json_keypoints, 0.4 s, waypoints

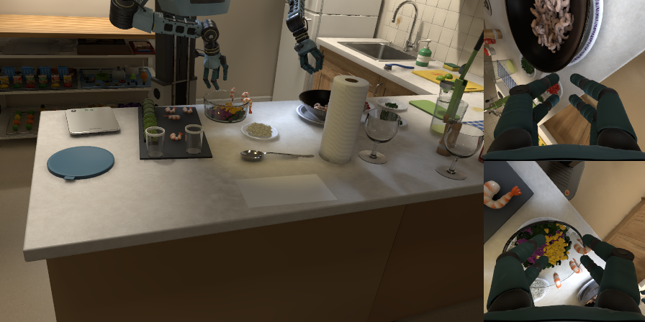R 349 -136 1040, -8 33 -94, -32 89 34, 52, tips 19 -34 131, 19 34 131, -19 34 131, -19 -34 131. L 511 308 1073, 57 12 -81, -80 -13 -58, 15, tips 19 16 131, 19 -15 131, -19 -16 131, -19 15 131. Base. Camera 1549 -1264 1570, -59 65 -47, 71 70 9
{"right": {"points": [358.8, -175.3, 1153.2, 360.6, -167.6, 1028.2, 337.8, -104.1, 1052.3], "thumb": [18.7, -34.3, 131.3], "index": [18.6, 33.5, 131.1], "middle": [-18.6, 33.6, 131.0], "ring": [-18.6, -33.8, 130.9]}, "left": {"points": [442.5, 293.2, 1170.1, 497.1, 305.6, 1062.6, 524.9, 310.2, 1082.8], "thumb": [18.5, 15.7, 131.1], "index": [18.6, -15.1, 131.2], "middle": [-18.6, -15.7, 131.0], "ring": [-18.6, 15.3, 130.8]}, "base": [0.0, 0.0, 0.000]}

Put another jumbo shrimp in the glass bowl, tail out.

{"right": {"points": [419.1, -261.9, 1145.5, 421.0, -277.7, 1021.0, 421.1, -205.1, 1033.5], "thumb": [18.7, -35.1, 131.3], "index": [18.6, 35.0, 131.1], "middle": [-18.6, 35.0, 130.9], "ring": [-18.6, -35.2, 130.8]}, "left": {"points": [442.7, 293.2, 1170.0, 497.3, 305.6, 1062.4, 525.1, 310.2, 1082.7], "thumb": [18.5, 16.0, 131.2], "index": [18.6, -15.5, 131.0], "middle": [-18.6, -15.8, 130.9], "ring": [-18.6, 15.7, 130.7]}, "base": [0.1, 0.1, 0.000]}
